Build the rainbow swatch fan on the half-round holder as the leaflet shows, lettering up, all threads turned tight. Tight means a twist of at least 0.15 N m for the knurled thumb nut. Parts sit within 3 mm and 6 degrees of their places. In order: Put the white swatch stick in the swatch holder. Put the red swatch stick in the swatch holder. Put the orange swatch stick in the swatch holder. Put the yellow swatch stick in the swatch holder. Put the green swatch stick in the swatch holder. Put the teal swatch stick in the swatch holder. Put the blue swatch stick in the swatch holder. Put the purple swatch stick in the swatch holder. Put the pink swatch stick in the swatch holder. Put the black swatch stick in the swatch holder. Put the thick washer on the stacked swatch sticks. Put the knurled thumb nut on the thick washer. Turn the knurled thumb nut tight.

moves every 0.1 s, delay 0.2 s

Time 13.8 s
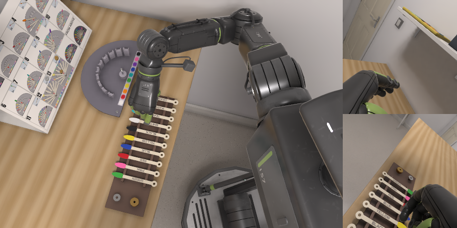C568 R481727344500600500473500404007t517531606i518562608m506543574r490540566l478539559e549699398 L457655226420535548551497586096t515512623i521394624m504394625r487393622l472396602e525681165

R511527498
R508520498 L501499499
R505510498
R503503499500499500500
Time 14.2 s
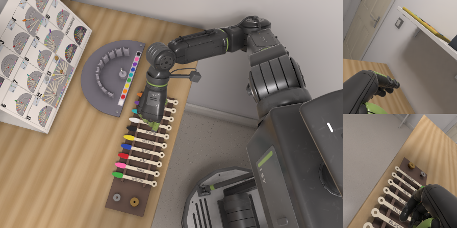C568 R485738343500600500473500404007t517531606i518562608m506543574r490540566l478539559e557703395 L457655226420535549551497586096t515512623i521394624m504394625r487393622l472396602e525681165

hold
hold
hold
hold
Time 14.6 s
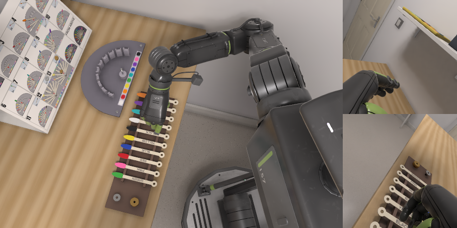C568 R486742342500600500474500403007t517531606i518562608m506543574r490540566l478539559e558704394 L457655226420535549551497586096t515512623i521394624m504394625r487393622l472396602e525681165

R499507500
R497515500500501500500
R496519500
R496520500
R497517500
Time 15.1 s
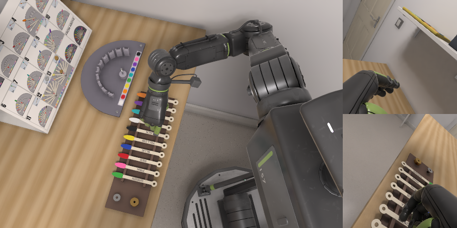C568 R485747343500600500473500404007t517531606i518562608m506543574r490540566l478539559e558705393 L457655226420535548551497586096t515512623i521394624m504394625r487393622l472396602e525681165

R499513500t500505500i500495500
R500507500
R501502500i501495500
Ri500496501
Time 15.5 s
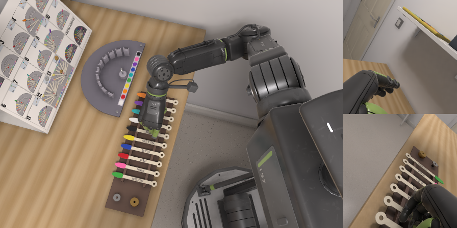C568 R484754343500600500473500404006t517532606i518562608m506543574r490540566l478539559e557707391 L457655226420535548551497586096t515512623i521394624m504394625r487393622l472396602e525681165

Ri500496501
Rt500497500i499500500
Rt501501498i501498498m500500499r500501499l501500499
Rt501506497i501494497m500500497r500500497l501500497
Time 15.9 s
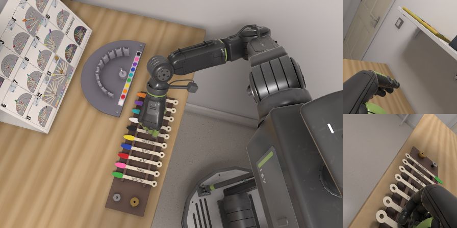C568 R483754342500600499473499404000t517536607i518557608m506543574r490540566l478539559e557707391 L457655226420535549551497586096t515512623i521394624m504394625r487393622l472396602e525681165

R502499501t501508496i501492497
R502489500m500500497r500500497
R501477501m500500497r500500497l501501497
R498465502500498500500m500500497
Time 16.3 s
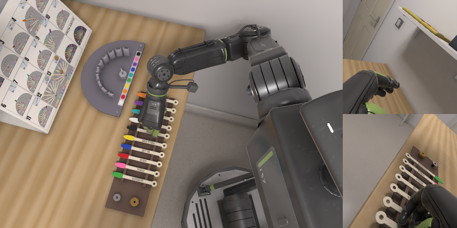C568 R484753343500600500473500404000t517535606i519556608m506543571r490540563l479539557e558707391 L457655226420535549551497586096t515512623i521394624m504394625r487393622l472396602e525681165

R495461505500494500500m500500497r500500497
R486468516500482500500m500500497r500501497l500500498e468483512
R476479527500470500500e453481511
R470489532500465500500m500500497r500501497l500500498e445481506
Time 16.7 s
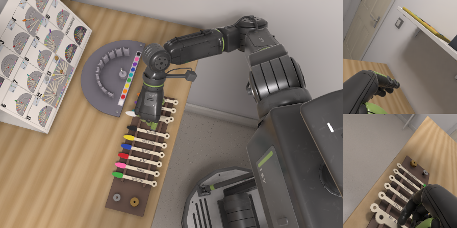C568 R482739345500600500481500402000t517535607i519556608m506543567r490540560l479540554e554702395 L457655226420535549551497586096t515512623i521394624m504394625r487393622l472396602e525681165

R469496534500464499500e445486497
R470499534500463500500e446492488
R471498532500464500500m500501499r499501499l500501499e448490485
R475498527500468500500e454486486
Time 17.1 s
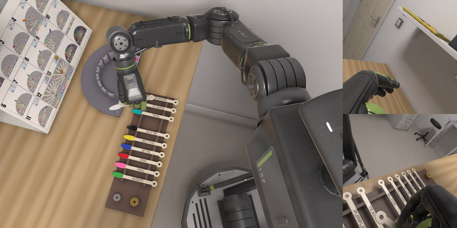C568 R469736359500600500532500405000t517535607i519556608m506543564r490541557l479540552e532695397 L456655226420535548551497586096t515512623i521394624m504394625r487393622l472396602e525681165

R479498524500472501500e460483488
R481500521501475501500m500501499r500502499l500501499e464478490
R480501521501475500500e464471489
R480502522501476500500e466471486
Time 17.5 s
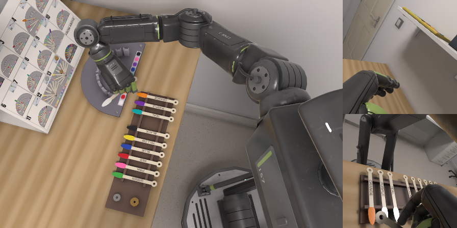C568 R459735370500600499568499427000t517535607i519556608m506544563r490542556l478541551e512690391 L457655226420535548551497586096t515512623i521394624m504394625r487393622l472396602e525681165

R485505516501482501500e475480487
R493510508501490501500e486492490
R499509503500495501500
R501503500
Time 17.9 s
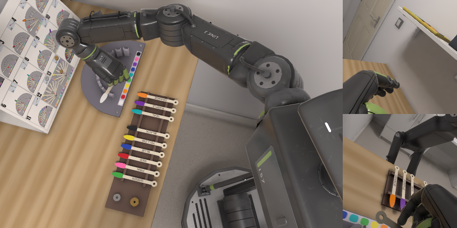C568 R450738379501600500589499454000t517535607i519556608m506545563r490543556l478542550e499679386 L457655226420535548551497586096t515512623i521394624m504394625r487393622l472396602e525681165

hold
hold
R500502502501500500500
R499505505501499500500
R499505505i502492495
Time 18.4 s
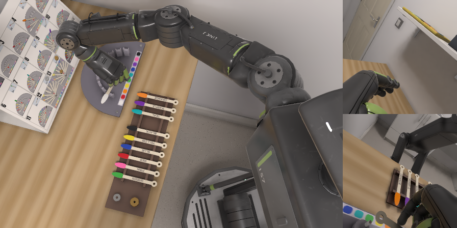C568 R450740380500600499590500456000t517535607i519556608m506545563r490543556l478542550e498678385 L457655226420535549551497586096t515512623i521394624m504394625r487393622l472396602e525681165

R500504503
R501503502
R501502500
R501503499
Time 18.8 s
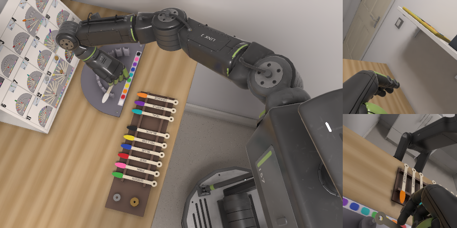C568 R449742382500600500590500457000t517535607i519555608m506545563r490543556l478542550e496679383 L457655226420535548551497586096t515512623i521394624m504394625r487393622l472396602e525681165

R502503499
R502501499
hold
R501499499
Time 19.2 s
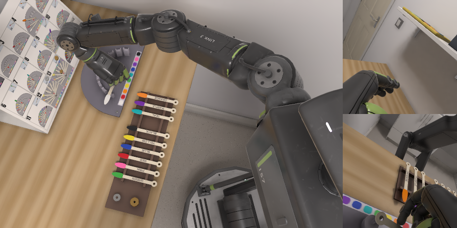C568 R449744382500600500590500457000t518535607i520555607m506545563r490543556l478542550e496680383 L457655226420535548551497586096t515512623i521394624m504394625r487393622l472396602e525681165

hold
hold
R502498498
R503498498
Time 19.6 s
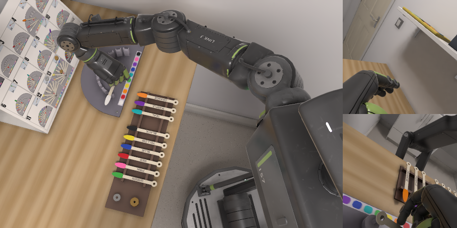C568 R449745382500600500590500457000t518535607i520555607m506545563r490543556l478542550e496680382 L457655226420535548551497586096t515512623i521394624m504394625r487393622l472396602e525681165

R503500499
R502501500
hold
hold
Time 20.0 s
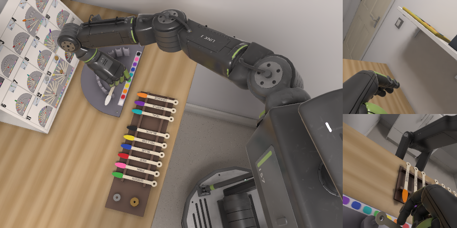C568 R449745382500600500590500457000t518535607i520555607m506545563r490543556l478542550e496680383 L457655226420535549551497586096t515512623i521394624m504394625r487393622l472396602e525681165

R501499499
hold
R502500499
R502506499
R501513499
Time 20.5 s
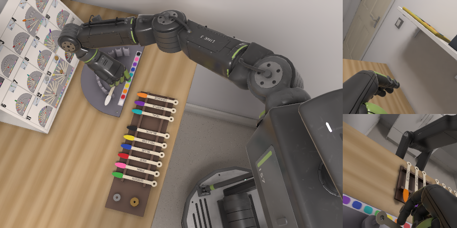C568 R449745382500600500590500457000t518535607i520555607m506545563r490543556l478542550e496680383 L457655226420535549551497586096t515512623i521394624m504394625r487393622l472396602e525681165

R501514499
R501511499
R501505499
hold
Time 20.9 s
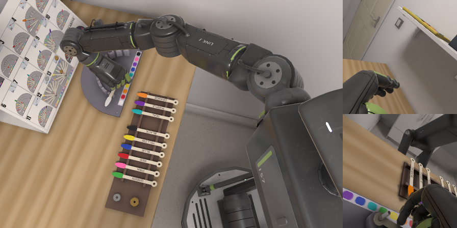C568 R449751382500600500590500457000t518535607i520555607m506545563r490543556l478542550e495682381 L457655226420535548551497586096t515512623i521394624m504394625r487393622l472396602e525681165

R502499500
hold
Rt501507497i500495498
Rt500502499i500498499
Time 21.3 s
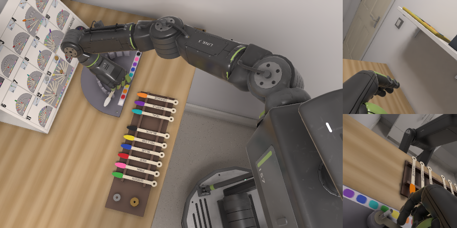C568 R449752382500600500590500457000t518534607i520555607m506545563r490543556l478542550e495683380 L457655226420535548551497586096t515512623i521394624m504394625r487393622l472396602e525681165

Rt500499500i500501500
Rt500496500i500503500
hold
Rt500499500i499505500m500499503r500498502l500499502
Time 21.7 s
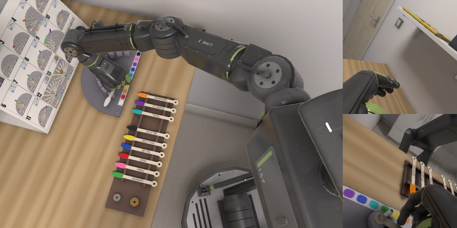C568 R449752382500600500590500457001t517534607i520555607m506545563r490543556l478542550e495683380 L457655226420535548551497586096t515512623i521394624m504394625r487393622l472396602e525681165

Rm500499506r500499504l501498505
Ri499503500m500500507r500498507l500499504
R501496499m500500506l501499506
R501486499m500500506r500500504
